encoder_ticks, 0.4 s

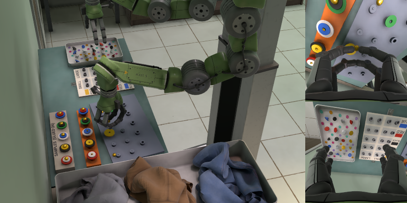R joints 35 -28 95 47 117 152 -8, 395 -419 164, 0 0 -100, 0 100 0, 126, tips 18 -74 147, 18 74 147, -18 74 147, -18 -74 147. L joints -20 -10 62 52 49 -132 94, 484 50 53, -1 0 -100, -90 -43 1, 7, tips 18 12 131, 18 -11 131, -18 -6 130, -18 6 130. Torso joints 719. Base. Camera 803 1208 1174, -30 -70 -65, -92 38 0
2447,1728,3130,2586,3378,3773,1955,126,18,-74,147,18,74,147,-18,74,147,-18,-74,147,1821,1933,2755,2645,2602,543,3114,7,18,12,131,18,-11,131,-18,-6,130,-18,6,130,719,0,0,2048

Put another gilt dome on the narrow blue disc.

2448,1726,3132,2586,3378,3773,1953,126,18,-74,147,18,74,147,-18,74,147,-18,-74,147,1851,2147,2626,2518,2549,623,3032,0,18,7,128,18,-3,126,-18,1,126,-18,0,126,719,0,0,2048
